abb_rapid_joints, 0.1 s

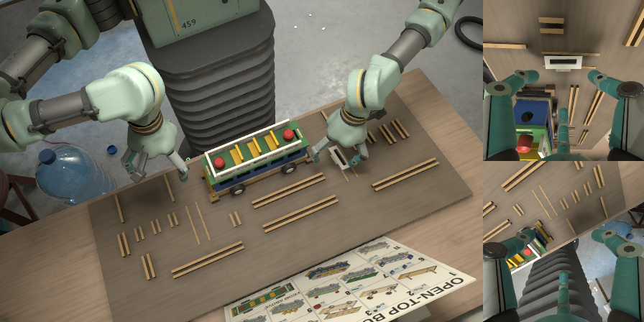R joints 103 47 -91 129 -118 119 13, 375 -213 229, 0 -9 -100, -87 -49 5, 98, tips 0 -57 146, 49 28 147, -49 29 147. L joints 87 46 -102 114 -118 82 76, 446 178 78, 0 -16 -99, 85 52 -8, 85, tips 0 51 146, 44 -25 146, -44 -25 146. Torso joints 429. Base. Camera 781 -132 914, -44 9 -89, 38 92 -9
T_ROB_R: MoveAbsJ [103.0,46.8,-90.9,129.3,-118.5,118.6,12.7], vmax, fine, tool0;
T_ROB_R: g_MoveTo 97.8;
T_ROB_R: Set_thumb [0.0,-57.2,146.5];
T_ROB_R: Set_index [49.1,28.4,146.6];
T_ROB_R: Set_middle [-48.9,28.9,146.8];
T_ROB_L: MoveAbsJ [87.3,45.7,-102.0,113.6,-117.7,82.5,76.0], vmax, fine, tool0;
T_ROB_L: g_MoveTo 85.4;
T_ROB_L: Set_thumb [0.0,50.8,146.4];
T_ROB_L: Set_index [44.1,-25.2,145.9];
T_ROB_L: Set_middle [-43.9,-25.0,146.1];
Set_torso [429.4];
Set_base [0.0,0.0,0.0];

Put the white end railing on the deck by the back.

T_ROB_R: g_MoveTo 98.7;
T_ROB_R: Set_thumb [0.0,-57.8,146.4];
T_ROB_R: Set_index [49.5,28.5,146.6];
T_ROB_R: Set_middle [-49.0,28.9,146.7];
T_ROB_L: MoveAbsJ [86.9,45.6,-102.2,113.5,-118.1,82.1,76.1], vmax, fine, tool0;
T_ROB_L: g_MoveTo 85.8;
T_ROB_L: Set_thumb [0.0,51.0,146.4];
T_ROB_L: Set_index [44.4,-25.5,145.9];
T_ROB_L: Set_middle [-44.2,-25.0,146.1];
Set_base [0.1,-0.1,0.0];
